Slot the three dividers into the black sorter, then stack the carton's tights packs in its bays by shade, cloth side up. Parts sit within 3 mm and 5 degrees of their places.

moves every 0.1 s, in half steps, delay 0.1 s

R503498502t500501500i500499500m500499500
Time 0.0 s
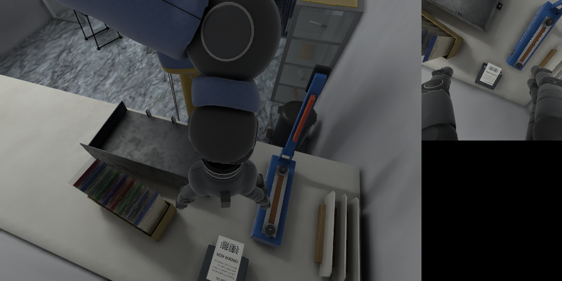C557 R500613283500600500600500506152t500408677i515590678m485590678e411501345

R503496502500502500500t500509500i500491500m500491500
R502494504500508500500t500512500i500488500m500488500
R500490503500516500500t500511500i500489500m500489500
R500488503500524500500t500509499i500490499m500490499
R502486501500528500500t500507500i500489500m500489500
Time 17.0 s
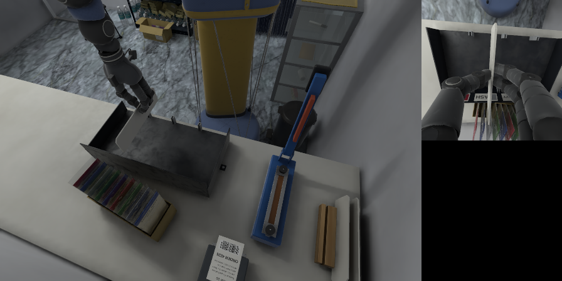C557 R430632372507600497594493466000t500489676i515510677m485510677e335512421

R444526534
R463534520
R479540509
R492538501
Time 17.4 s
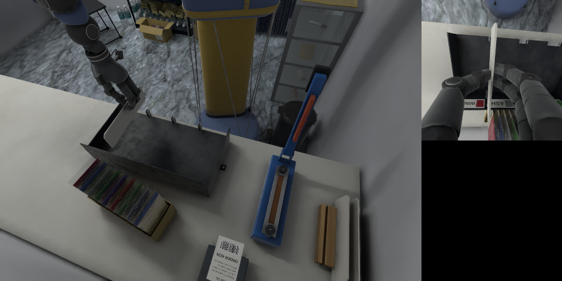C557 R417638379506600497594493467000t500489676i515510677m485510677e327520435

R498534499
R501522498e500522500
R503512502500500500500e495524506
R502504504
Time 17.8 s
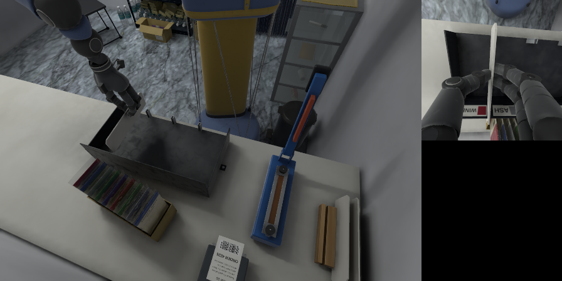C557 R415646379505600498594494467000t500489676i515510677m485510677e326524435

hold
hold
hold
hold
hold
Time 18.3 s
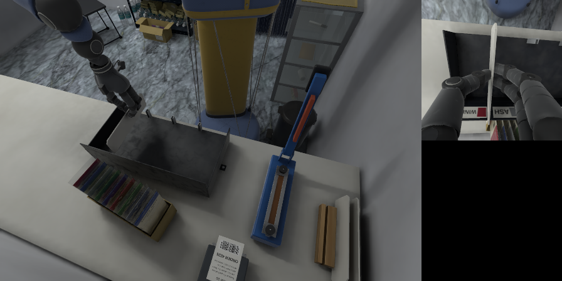C557 R415647379506600498594494467000t500489676i515510677m485510677e326525435

R504496501
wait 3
R502498501
R503498500
R502498497
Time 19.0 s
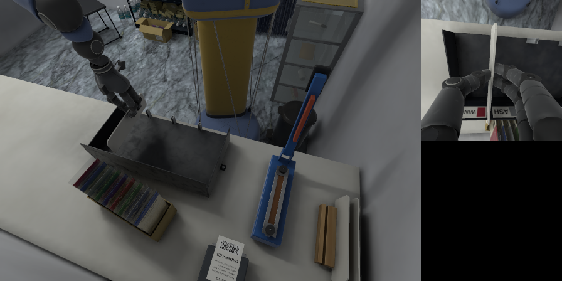C557 R416647378506600498594494467000t500489676i515510677m485510677e327525434

R502498497
R502500494498502499500
R503500492
R503500492498500499500
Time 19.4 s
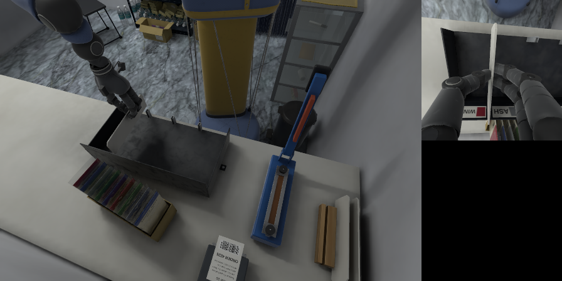C557 R416648377506600498594493466000t500489676i515510677m485510677e327525434

R504500491
R503502492498500499500
R503502492
R502504497
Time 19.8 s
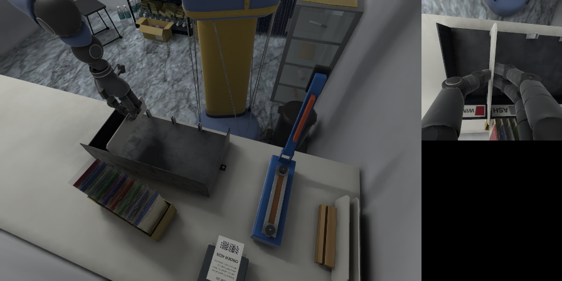C557 R416649375507600497594492466000t500489676i515510677m485510677e327525433

R503506500
R502508501
R502510501
R502510501
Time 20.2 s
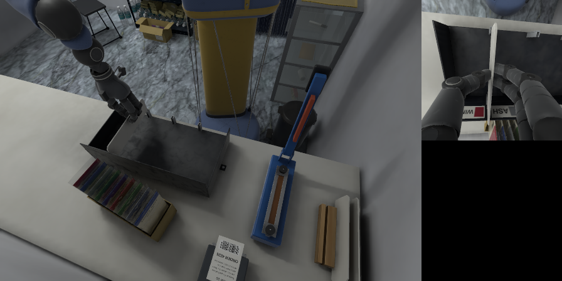C557 R416651374507600497594492467000t500489676i515510677m485510677e327526432

R502508501
R502508501t500517492m500483492
R502508501
R502508501
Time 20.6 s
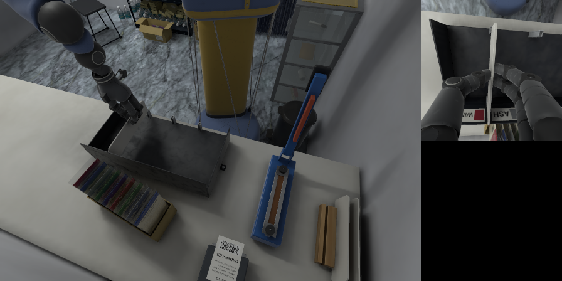C557 R416653374507600497594492467000t500489676i515510677m485510677e328527432

R502508501
R502510501e494514508
R502510501e495522511
R502510501e493520510
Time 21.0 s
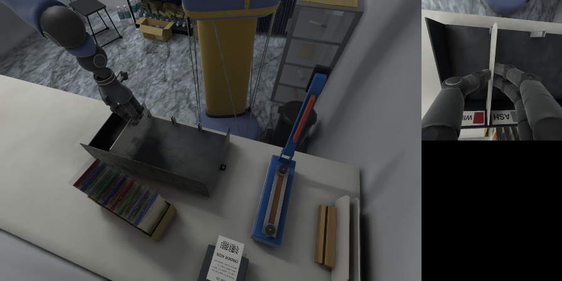C557 R416655374507600497594492467000t500489676i515510677m485510677e328528432

R502510501e498514506
R502506501
R502510501
R502506501
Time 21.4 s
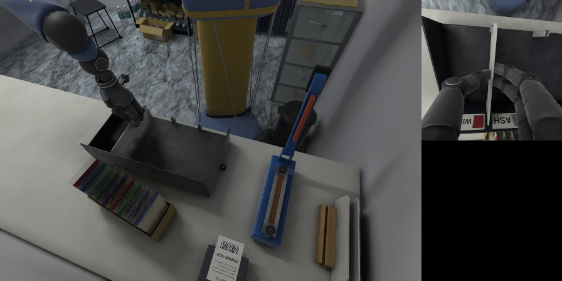C557 R416658374507600497594492467000t500489676i515510677m485510677e328531431

R502510501
R502510501
R502508501
R502508501
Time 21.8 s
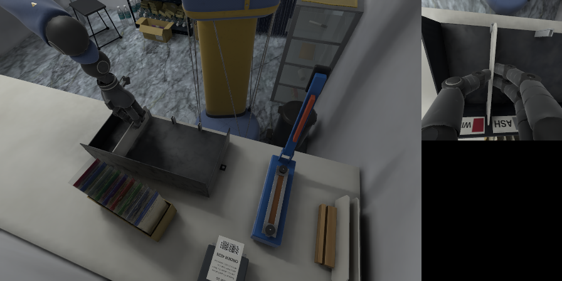C557 R416660374507600497594492467000t500489676i515510677m485510677e328532431

R503510502
R503508502
R502496501
hold
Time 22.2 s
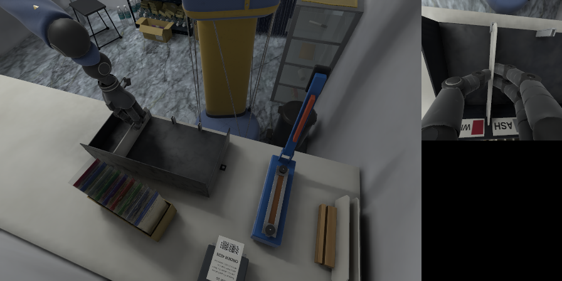C557 R416661374507600497594492467000t500489676i515510677m485510677e328532431

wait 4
R503498502t500511496i500491497m500490496
Rt500502499i500498499m500498499
Rt500499500i500501500m500501500
Rt500498500i500502500m500502500
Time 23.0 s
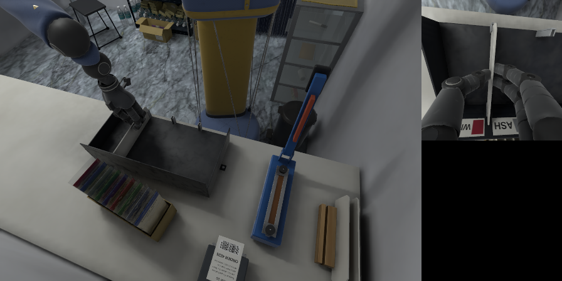C557 R416661374507600497594492467000t500488676i515511677m485511677e328532431

Rt500497500i500503500m500503500
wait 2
Rt500499500
Rt500499500i500501500m500501500
Rt500498500m500501500
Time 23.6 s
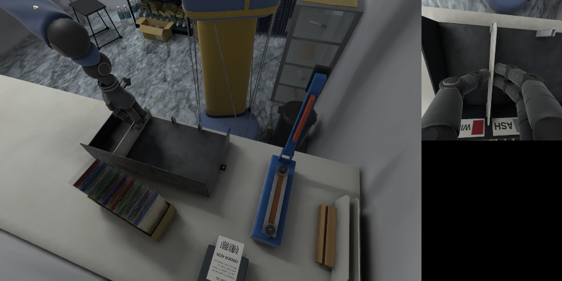C557 R416661374507600497594492467006t500485676i515514677m485514678e328532431

hold
Ri500501500m500501500
hold
hold
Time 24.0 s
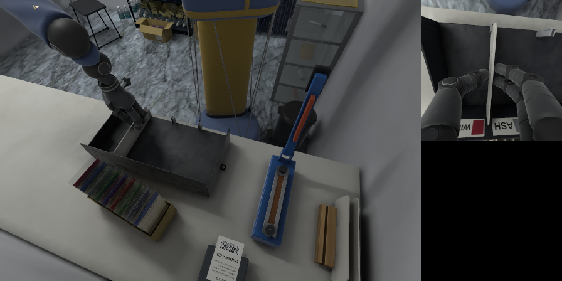C557 R416661374507600497594492467009t500483676i515514677m485515678e328532431

hold
hold
R502492501
R502486501
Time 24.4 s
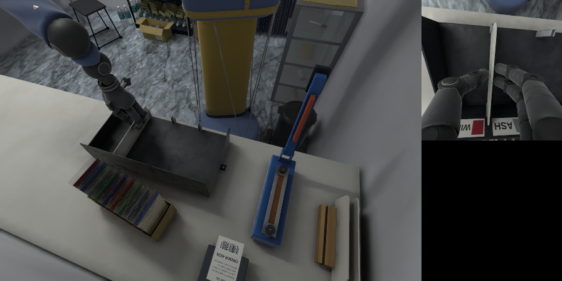C557 R416661374507600497594492467009t500483676i515515677m485515678e328532431

R502476501
R504466501
R511458498
R520454492
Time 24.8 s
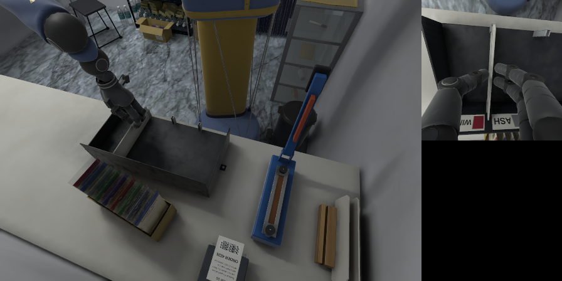C557 R416656374507600497594492467009t500483676i515515677m485515678e327531432

R541454480
R561456470e533476437
R582460461e551470411
R594462454500500503500e560470400
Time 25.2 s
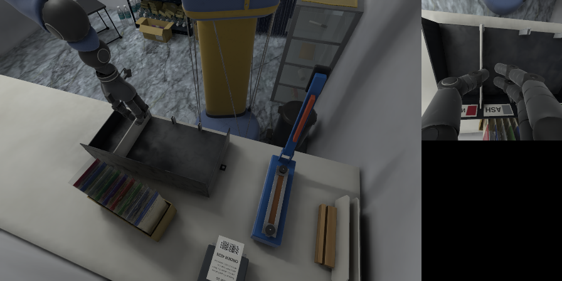C557 R423648370507600497594492466009t500483676i515515677m485515678e331527424

R598464452e568472399
R598464452
R598470452500500500500
R598476452
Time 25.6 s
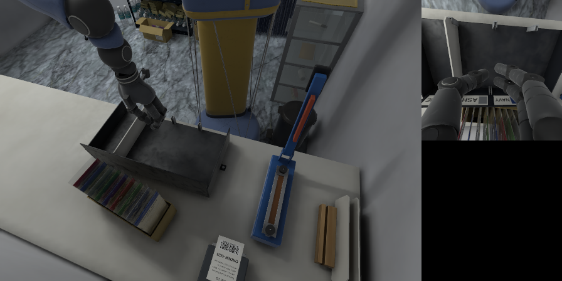C557 R443641360506600497594494466009t500483676i515515677m485515678e345520402

R601482452500500500500e585484416
R602488450e587486420
R601496452499500502500e589494424
R602500450e591504428
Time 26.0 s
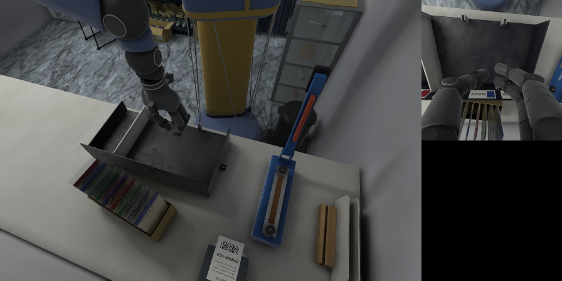C557 R463638349505600498594495466009t500483676i515515677m485515678e363517383

R601504452500500500500e591506435
R602502450e589508441
R602504450e594508444
R604504451e593510449
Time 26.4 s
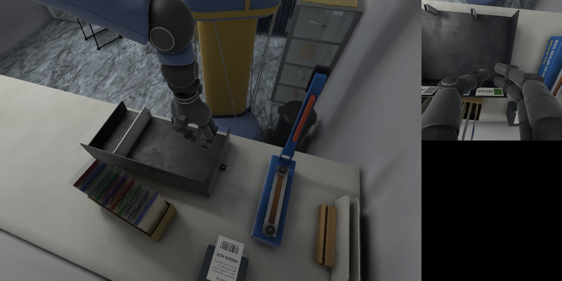C557 R486639336504600498594496466009t500483676i515515677m485515678e389517365

R604504451e595514453
R602504450e596510458
R601504452
R601504452
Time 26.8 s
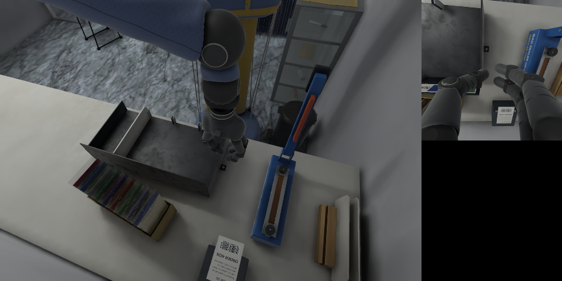C557 R505640326504600499594496466009t500483676i515515677m485515678e405518357

R601504452
R602506450e606516473
R602508450e610512478
R602510450
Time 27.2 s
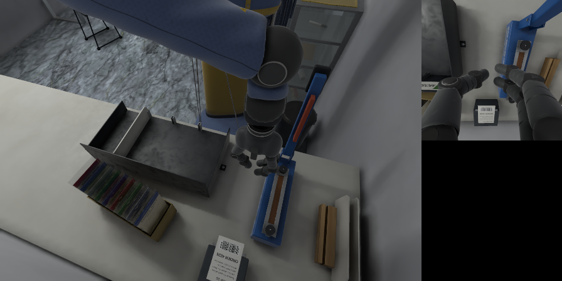C557 R529642314504600499594496466009t500483676i515515677m485515678e433521349

R598514452
R599514451
R599520451e612526494
R601524452e619528499
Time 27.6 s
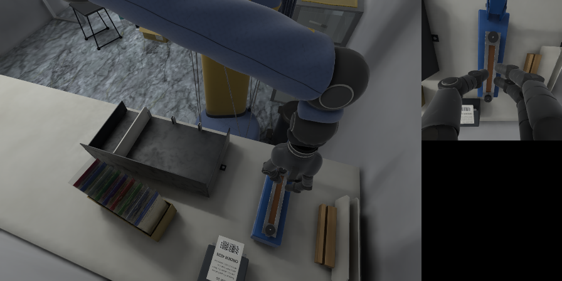C557 R547645304504600499594496466009t500483676i515515677m485515678e449524347

R599524451e620532505
R598526452e625536511
R597528451e632542519
R597520451497500498500e632538528
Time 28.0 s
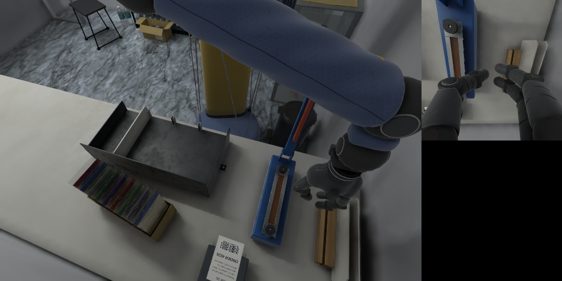C557 R567651294504600499594496466009t500483676i515515677m485515678e475530348

R588524457e630544535
R574518462
R553514474
R532506483
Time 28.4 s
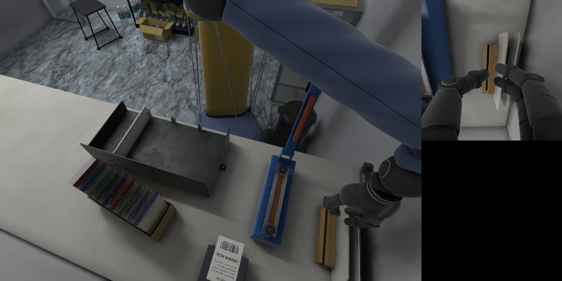C557 R587656283505600499594495466009t500483676i515515677m485515678e506539356

R510500493
hold
hold
R498498503
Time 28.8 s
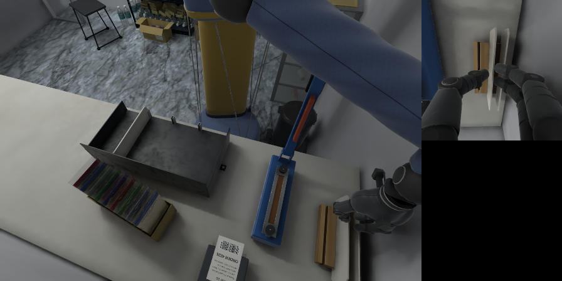C557 R590657281505600498594494466009t500483676i515515677m485515678e509540357

hold
hold
R498498503
R495498504
hold
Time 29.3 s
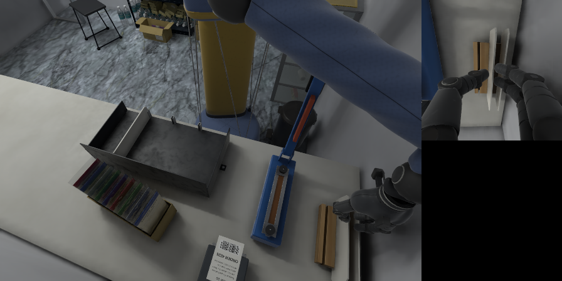C557 R590657281505600498594494466009t500483676i515515677m485515678e509540357

hold
hold
R500500503
R502502504
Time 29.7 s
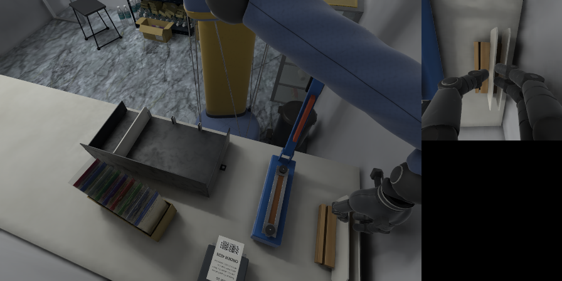C557 R589657281505600498594494466009t500483676i515515677m485515678e508540356

R505506504
R506508502
R507514500
R507516500
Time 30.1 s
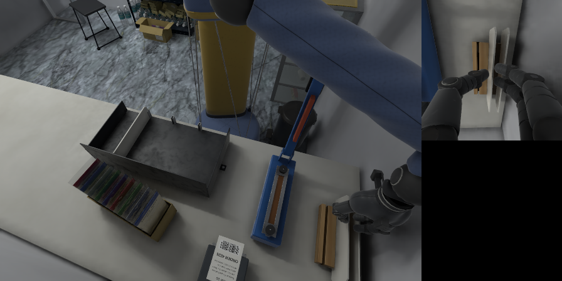C557 R590659281505600498594494466009t500483676i515515677m485515678e511542358

R505520504
R500518503498502499500
R498520503
R496520505
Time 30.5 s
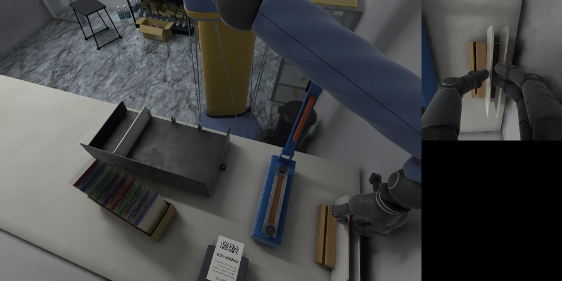C557 R591664280506600498594494465009t500483676i515515677m485515678e513546359

R493518507
R491512506i500501501m500501501
R489510505
R493506507
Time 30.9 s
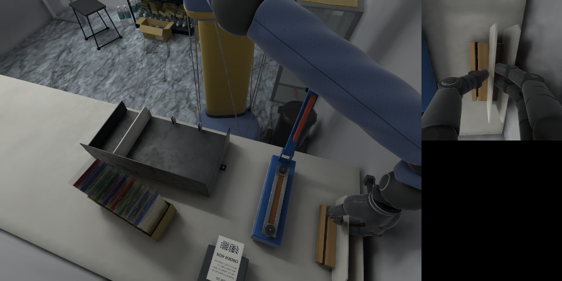C557 R590666281506600497594493465009t500483676i515515677m485515678e511547358

R495504506
hold
hold
Rt500504500i500497500m500496500
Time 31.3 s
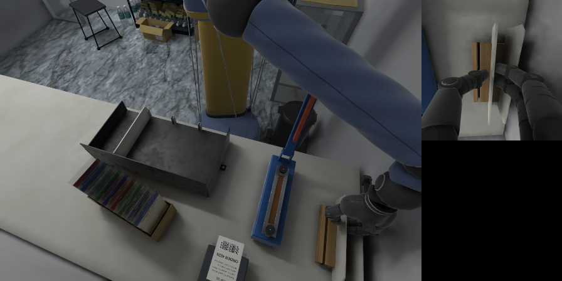C557 R589667281506600497594493465009t500483676i515515678m485515678e509548358

Ri500496500m500495500
Rt500504500i500495500m500495500
Rt500504500i500495500m500495500
Rt500499500i500495500m500499500
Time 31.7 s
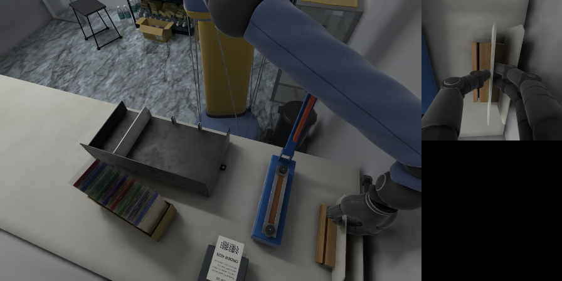C557 R589667281506600497594493465002t500487677i515511678m485511679e510548358

Rt500504498i500497498m500496498
Rt500512495i500492496m500491496
Rt500520490i500488493m500486493
Rt500521490i500486494m500485493
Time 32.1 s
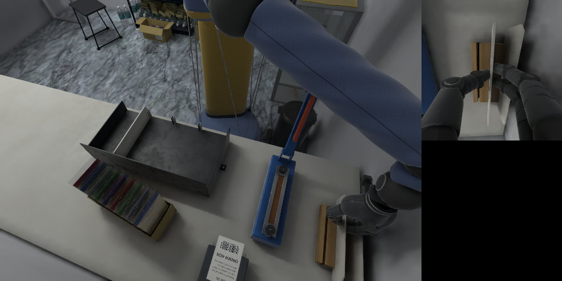C557 R589668281506600497594494465000t500488676i515509678m485509678e510548358

Ri500485493m500484493
hold
hold
R498496503
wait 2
R499496504
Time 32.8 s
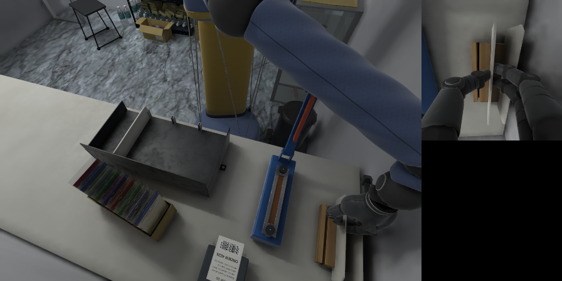C557 R589667281506600497594494465000t500489676i515509677m485509678e510548358

hold
R499492504
R498484503
R498468503
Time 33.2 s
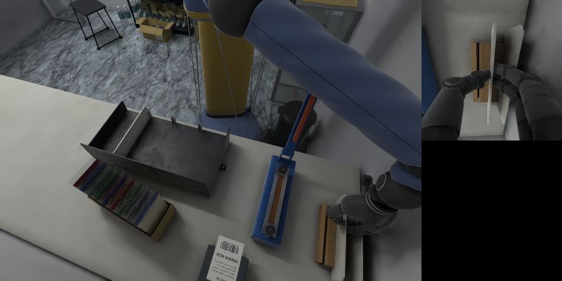C557 R589667282506600497594494465000t500489676i515509677m485509678e509547357

R498450503
R492434504
R483424507499500502500e479450488
R465428512e452446481
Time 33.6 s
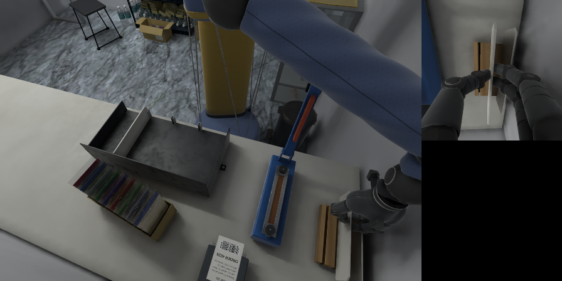C557 R589658282506600497594493465000t500489676i515509677m485509678e506541356

R438436517498498503500
R415448523496498505500
R402448523496500505500
R396456529496500505500e388454481
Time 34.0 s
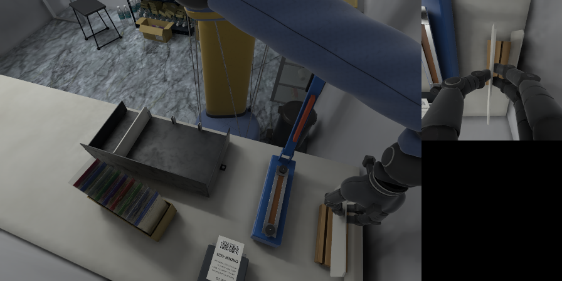C557 R575644285503600494594495466000t500489676i515509677m485509678e483526349

R396458531496500505500e393454487
R399460534496498505500
R402462540496498505500e404462497
R405470547496500505500e412442506
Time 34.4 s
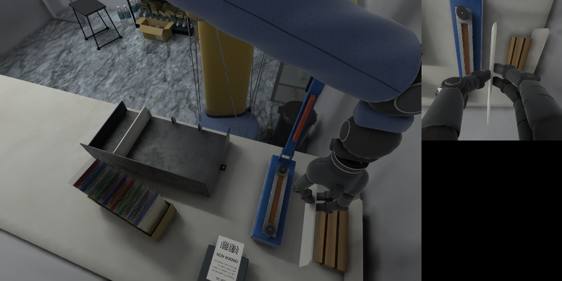C557 R554635291501599490594496467000t500489676i515509677m485509678e458516348

R405472553e417442509
R407476561499500504500e413458511
R409480565e407476512
R410484571500500503500e408484515
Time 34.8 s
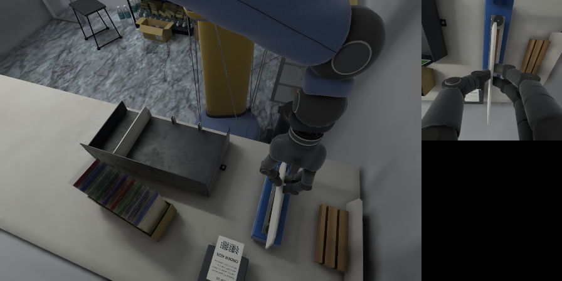C557 R536631301499599488594497467000t500489676i515509677m485509678e444507350

R413486570500500503500e408486518
R411486572500500503500e409488521
R411486572500500503500e411488525
R411488572e409490528
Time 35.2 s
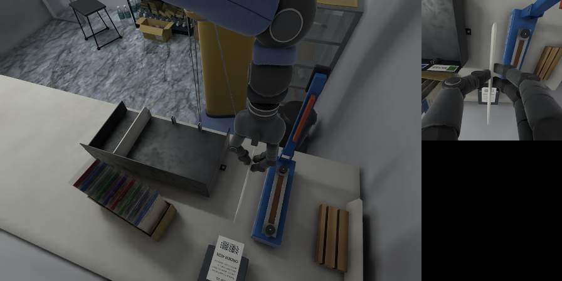C557 R518628316498599486594498467000t500489676i515509677m485509678e424502354

R411492572e409494531
R410494571e407498534
R411500569504500501500e406502538
R411504569506500499500e400508544
